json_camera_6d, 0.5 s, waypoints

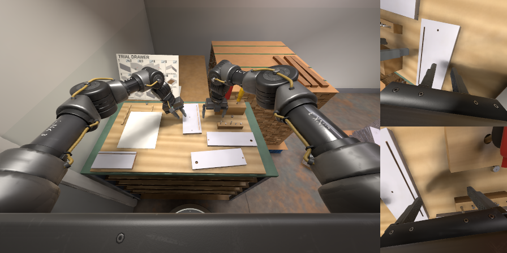R 141 -67 775, -2 62 79, 100 -3 5, 110. L -52 -64 765, 43 54 73, -90 30 30, 36. Base. Head 0 52. Camera 1515, 0 -61 -79
{"right": {"position": [0.141, -0.067, 0.775], "rotation": [-0.051, -0.785, 0.617, 0.998, -0.029, 0.047], "gripper": 0.110}, "left": {"position": [-0.052, -0.064, 0.765], "rotation": [0.059, 0.787, -0.614, -0.903, 0.304, 0.303], "gripper": 0.036}, "base": [0.000, 0.000, 0.000], "head": [0.000, 0.909]}

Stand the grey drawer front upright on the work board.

{"right": {"position": [0.134, -0.045, 0.800], "rotation": [-0.052, -0.785, 0.617, 0.998, -0.029, 0.047], "gripper": 0.110}, "left": {"position": [-0.047, -0.043, 0.788], "rotation": [0.047, 0.793, -0.607, -0.904, 0.293, 0.312], "gripper": 0.036}, "base": [0.000, 0.000, 0.000], "head": [0.000, 0.909]}
